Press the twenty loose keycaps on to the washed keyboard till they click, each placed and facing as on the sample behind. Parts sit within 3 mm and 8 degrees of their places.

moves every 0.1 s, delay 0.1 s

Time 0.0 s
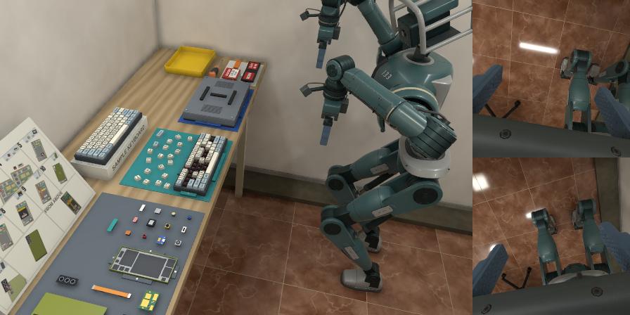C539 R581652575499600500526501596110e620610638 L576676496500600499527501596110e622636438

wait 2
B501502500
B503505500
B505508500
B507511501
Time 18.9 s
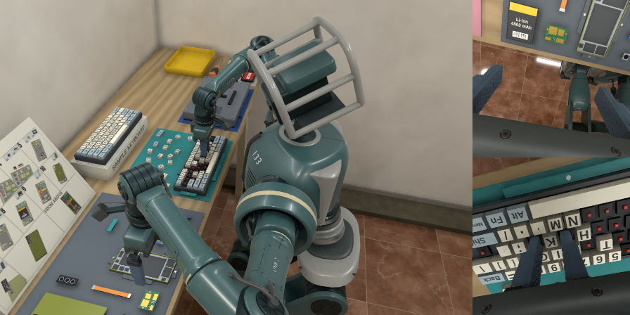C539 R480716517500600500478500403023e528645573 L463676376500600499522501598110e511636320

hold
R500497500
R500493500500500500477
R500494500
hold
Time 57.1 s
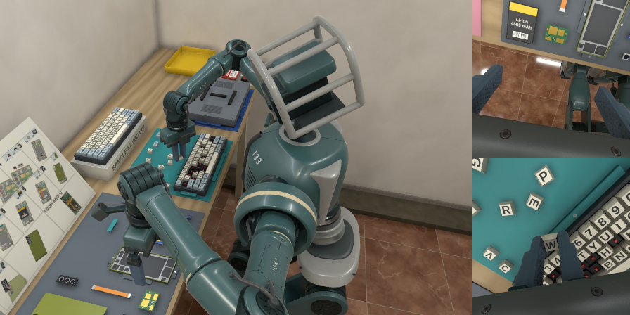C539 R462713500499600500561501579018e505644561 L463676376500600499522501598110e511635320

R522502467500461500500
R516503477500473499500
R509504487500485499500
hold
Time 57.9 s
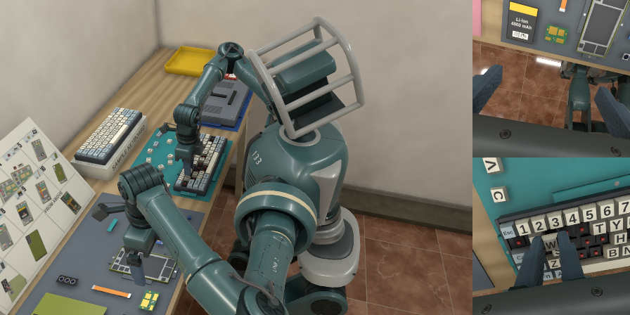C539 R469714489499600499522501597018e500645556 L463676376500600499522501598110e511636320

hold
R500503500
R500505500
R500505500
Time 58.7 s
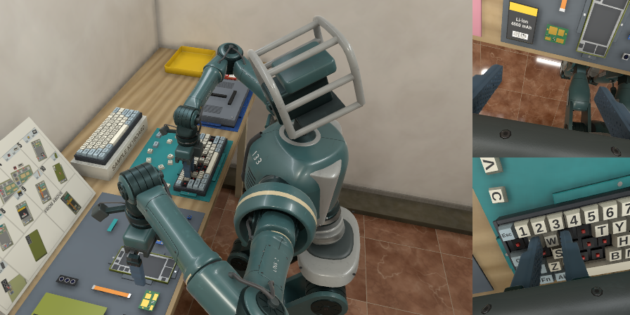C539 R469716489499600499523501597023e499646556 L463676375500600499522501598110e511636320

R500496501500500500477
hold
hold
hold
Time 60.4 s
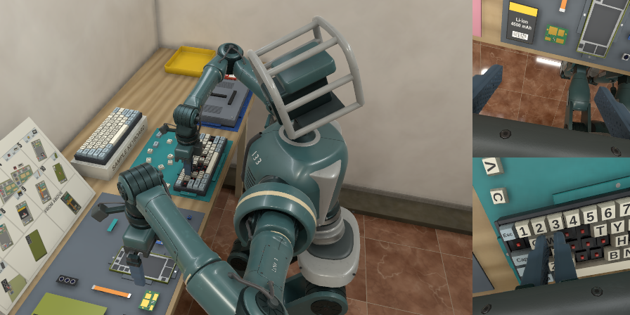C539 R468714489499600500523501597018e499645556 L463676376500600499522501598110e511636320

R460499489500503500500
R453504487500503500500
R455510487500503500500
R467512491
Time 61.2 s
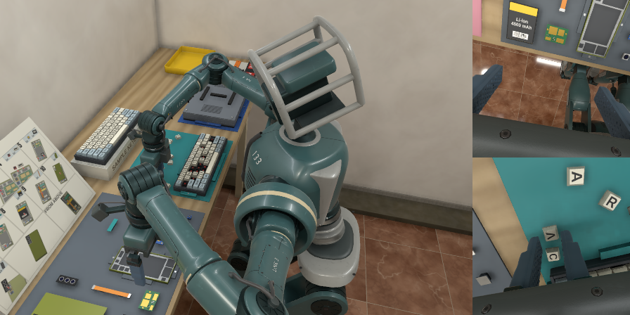C539 R444718483500600500528500596024e488649543 L463676376500600499522501598110e511636320

hold
R500508500
R500515500
R500515500
R500509500
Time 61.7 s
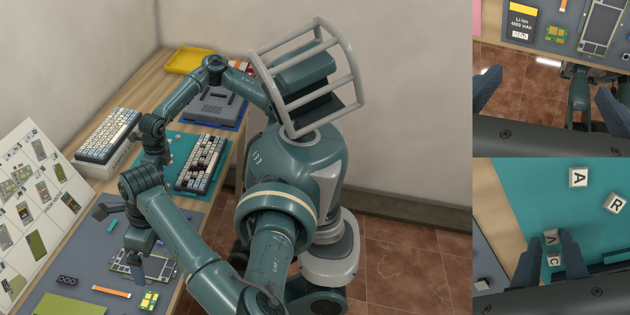C539 R444722483499600500528501596024e487651543 L463676376500600499522501598110e511636320

R500504500
R500502500500501500491
hold
R500501500500500500500
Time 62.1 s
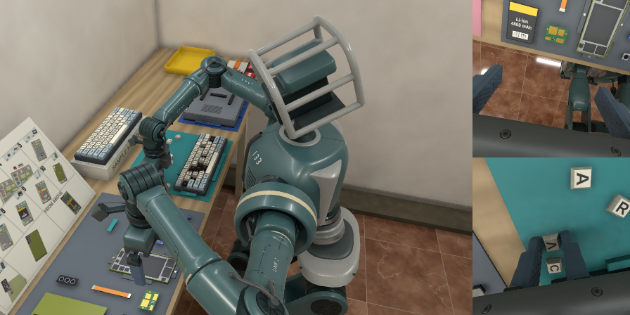C539 R444723483499600500528500596018e487652543 L463676376500600499522501598110e511636320

hold
R500500500
R502493501500502500496
R505485502500505500500
R514478507500516500500e510482509
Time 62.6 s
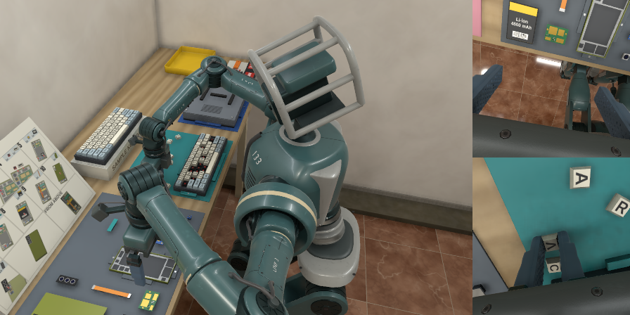C539 R445722484499600500530501595018e488650544 L463676376500600499522501598110e511636320

R525478512500530500500
R536483518500543500500
R543489522500552499500
R546495523500556499500
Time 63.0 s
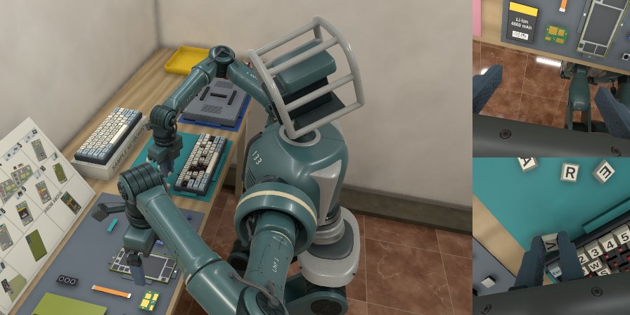C539 R457714489498600500570501571018e497643553 L463676376500600499522501598110e511636320

R546499523500556499500e532490528
R544501521500553499500e532490525
R539501519500547499500
R527503513500533500500
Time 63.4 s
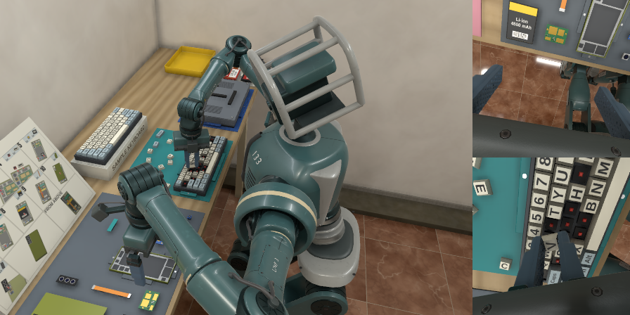C539 R476713497499600500600501502018e511640563 L463676376500600499522501598110e511636320

R514504507500518500500
R505503502500508500500
hold
hold
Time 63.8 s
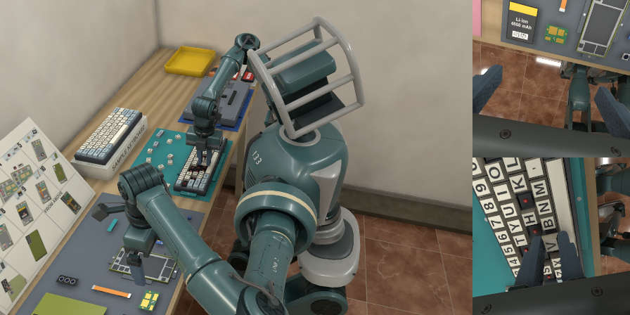C539 R481714500499600500597501477018e514640565 L463676376500600499522501598110e511636320

hold
R500503500
R500505500
R500504500
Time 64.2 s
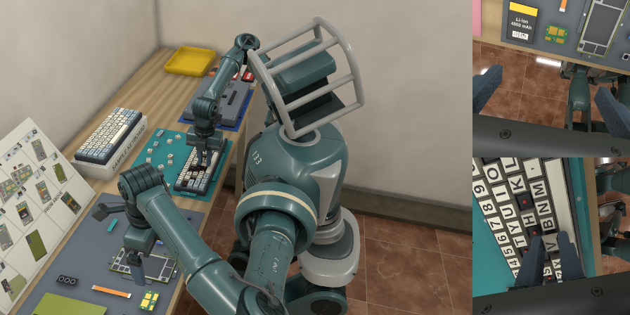C539 R481715500499600500597501477018e513641565 L463676376500600499522501598110e511636320

R500502501500500499510
R500501501500500500505
hold
hold
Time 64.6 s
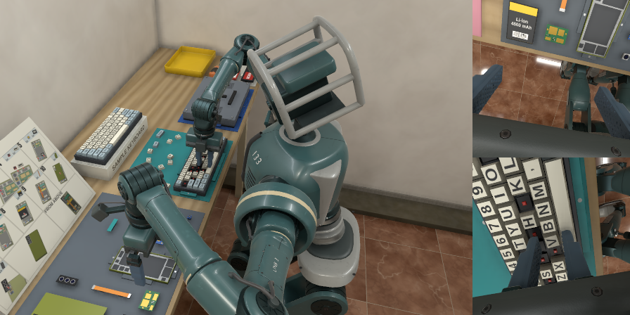C539 R481716500499600499597501477023e513641565 L463676376500600499522501598110e511636320

R500500500
R500498500
R500496499500500500477
hold
hold
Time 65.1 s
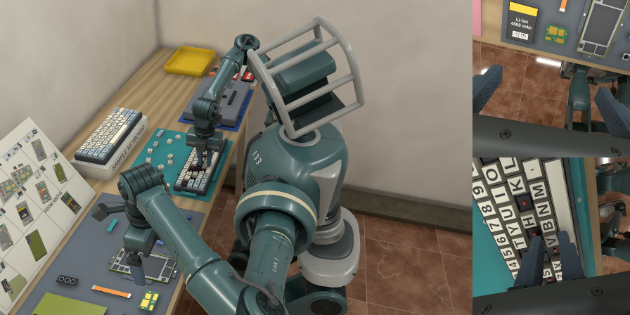C539 R481715500499600499597501477009e513641565 L463676376500600499522501598110e511636320

hold
hold
R500503500
R500507500
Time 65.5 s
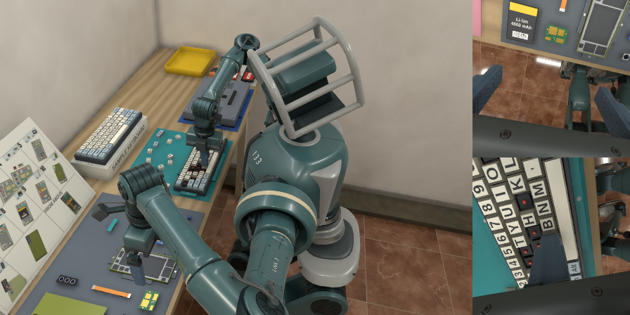C539 R481715500499600499597501477000e513641565 L463676376500600499522501598110e511636320

R500510500
R500511500
R500512500
R500512500500500499500
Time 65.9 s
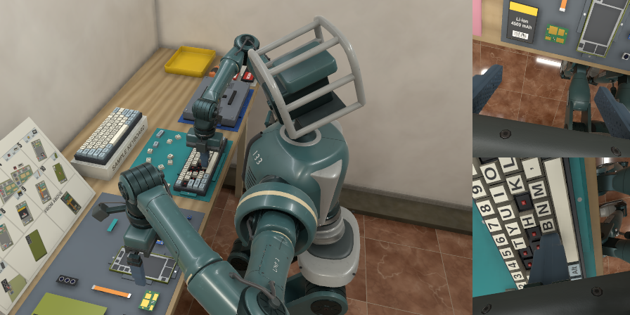C539 R481716500498600500597502477000e513641565 L463676375500600499522501598110e511636320

hold
hold
R500503501
R500495501500500499524
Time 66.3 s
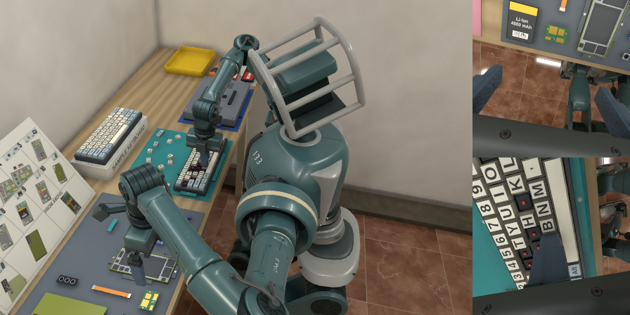C539 R481716500499600500597501477000e513641565 L463676375500600499522501598110e511636320

R496492501500502500500
R489492500500506500500
R473495501500515500500e491495492
R458498502500523500500e485496488
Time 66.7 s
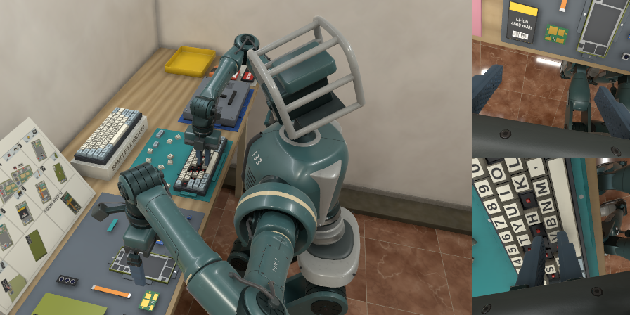C539 R478713500500600500596500471024e511640564 L463676376500600499522501598110e511636320

R447499503500529500500e480498484
R443501503500532500500e477500481
R445505503500531501500e476502479
R451511502500527501500
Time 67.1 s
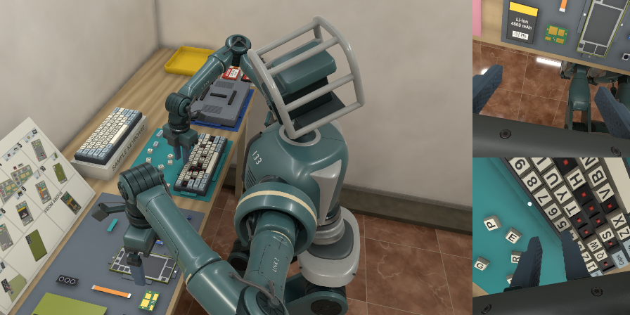C539 R456713502500600500575500434024e502640556 L463676376500600499522501598110e511635320

R466513502500519501500
R481512501500510501500
R492506500500504501500
R498502500
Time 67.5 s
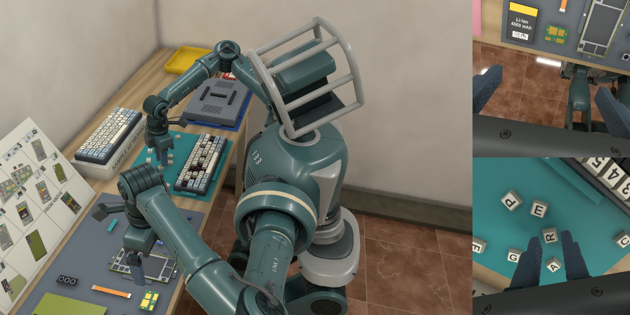C539 R444718503500600500558500419024e497643552 L463676376500600499522501598110e511636320

R500500500
hold
R500501500
R500508500
R500515500
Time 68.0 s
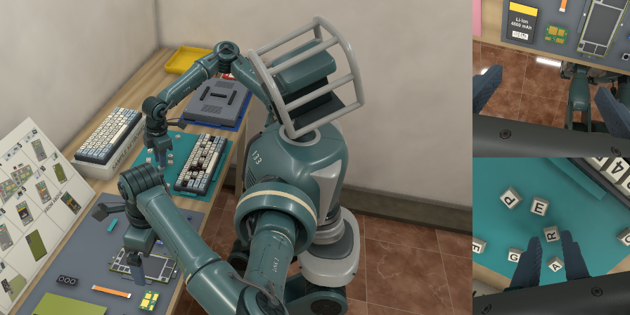C539 R444718503499600500558500418024e497643552 L463676376500600499522501598110e511636320

R500515500
R500509500
R500504500
R500502500500500500491
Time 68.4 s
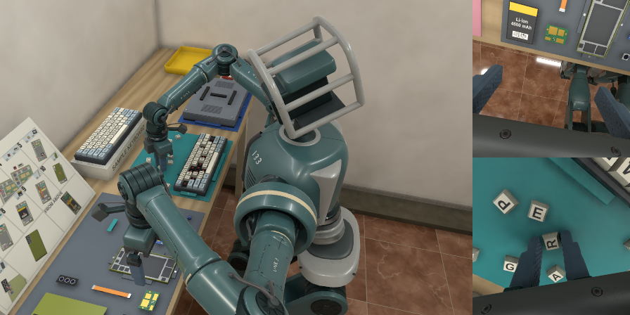C539 R444723503499600500558500418024e496645552 L463676376500600499522501598110e511636320

hold
hold
hold
R500500500
R501493500500499500496
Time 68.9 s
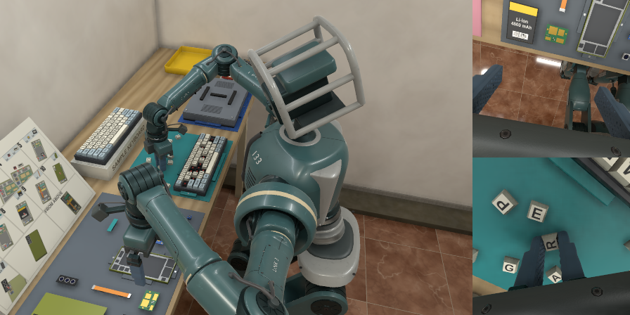C539 R444723503499600500558500418018e496645552 L463676376500600499522501598110e511636320

R505485500500497500500
R515478498500489500500
R526477497500480500500
R537482495500472500500e518488513
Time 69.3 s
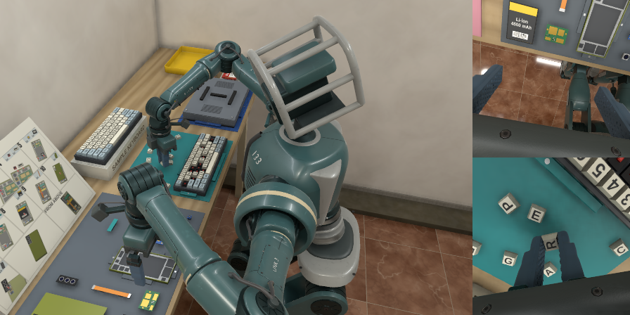C539 R449716502499600500570501428018e500642555 L463676376500600499522501598110e511636320

R545490494500467499500
R545496494500466499500
R540500495500469499500
R528503496500479500500
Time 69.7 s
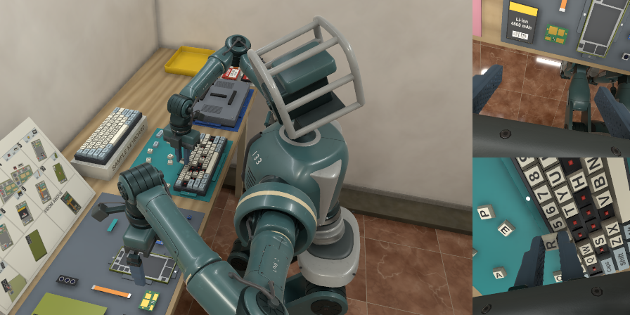C539 R467713499499600500594501467018e507640561 L463676376500600499522501598110e511636320

R515504498500489500500
R506503499500495499500
hold
hold
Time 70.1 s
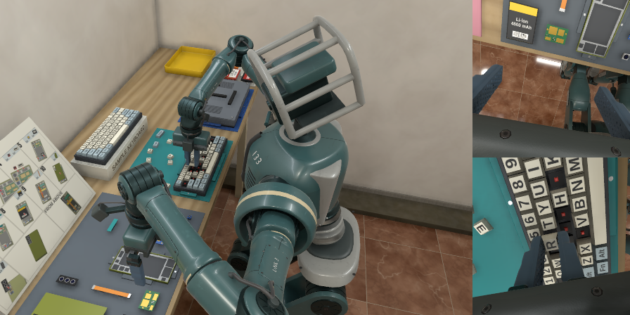C539 R471714498500600500598500478018e508641561 L463676376500600499522501598110e511636320

hold
R500503500500501500500
R500505500
R500504500
R500502500500500501510
